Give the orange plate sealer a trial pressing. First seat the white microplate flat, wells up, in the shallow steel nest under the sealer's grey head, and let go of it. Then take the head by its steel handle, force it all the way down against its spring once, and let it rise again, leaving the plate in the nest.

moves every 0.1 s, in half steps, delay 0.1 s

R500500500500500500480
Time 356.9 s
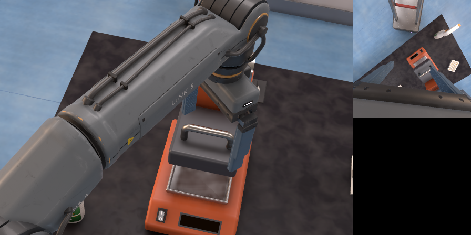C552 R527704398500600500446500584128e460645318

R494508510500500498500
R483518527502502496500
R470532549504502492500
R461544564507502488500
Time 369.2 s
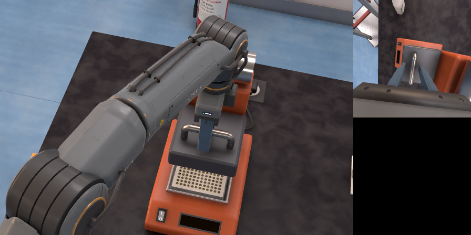C552 R531752433500600500521500598046e472669345

hold
hold
R500500500500500500466
hold
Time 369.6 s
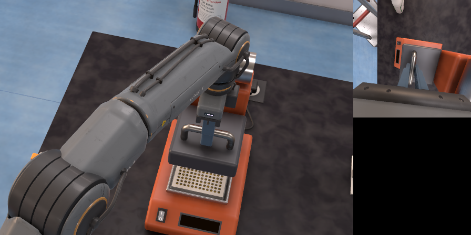C552 R531752433500600500521500598016e473669346

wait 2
R498518496
R498538496
R498558498
R498566498
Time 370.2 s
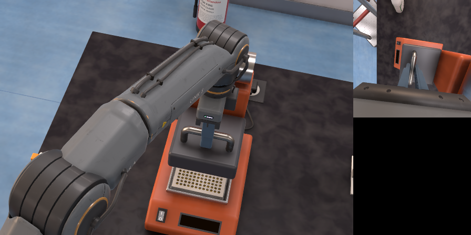C552 R531756433500600500521500598016e473670346

R498572500
R498572500
R498566500
R498558500
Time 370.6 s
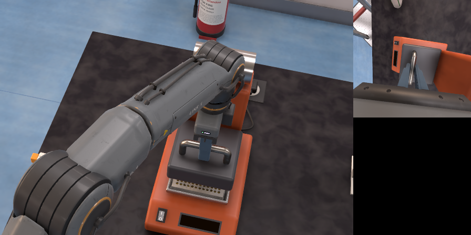C552 R531768433501600501521499598016e474672348

R498552500
R498544500
R498532500
hold
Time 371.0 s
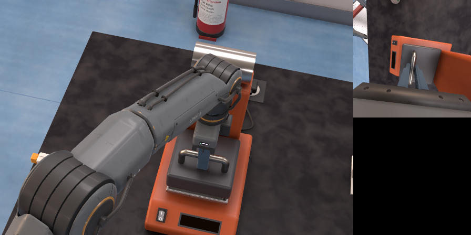C552 R531775433501600501521499598016e475674349

hold
R498506500
R498484500
R498456500
R498442500
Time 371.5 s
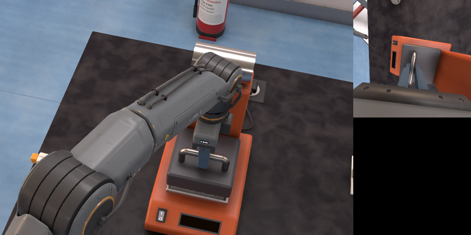C552 R531773433501600500521500598016e475673348

R498434500
R498434500
R498446500
R498462500500500500525
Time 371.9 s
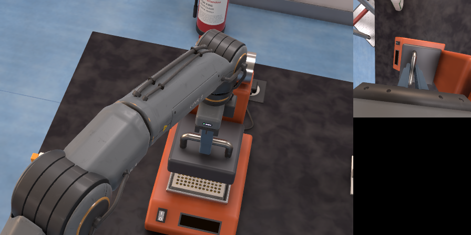C552 R531757433500600500521500598016e473670346

R498480500
hold
hold
R500500502
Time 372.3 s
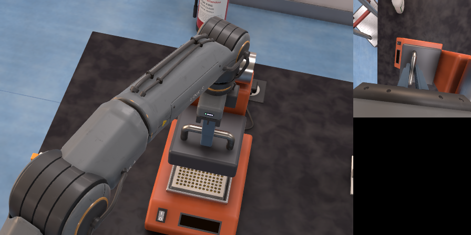C552 R531753433500600500521500598036e473670346

hold
R500500500
hold
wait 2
R500480500500500500529
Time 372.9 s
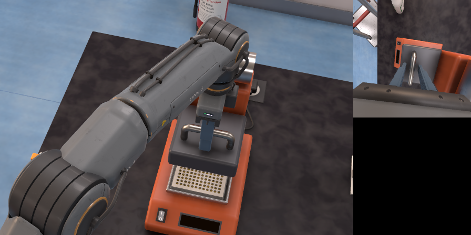C552 R531753433500600500521500598041e473670346

R500456498
R496432492
R491420482
R484422463
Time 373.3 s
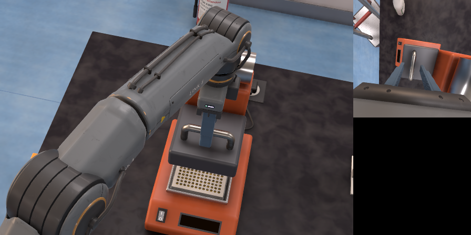C552 R531742432500600500521500598070e471666343

R478434451
R480452455
R485470469
R493486486
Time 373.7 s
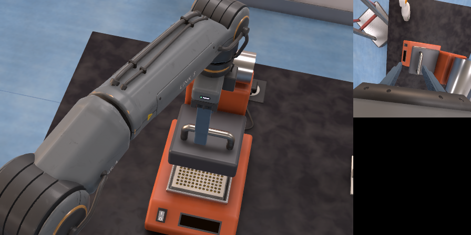C552 R527729423501600500521499598070e466657335

hold
hold
hold
hold
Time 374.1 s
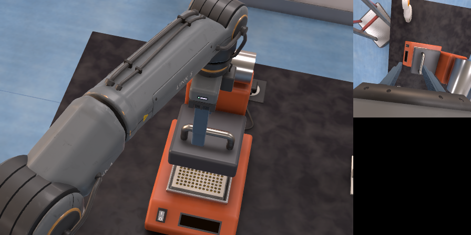C552 R526728422500600500521500598070e466657335

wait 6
R500500498
hold
hold
hold
hold
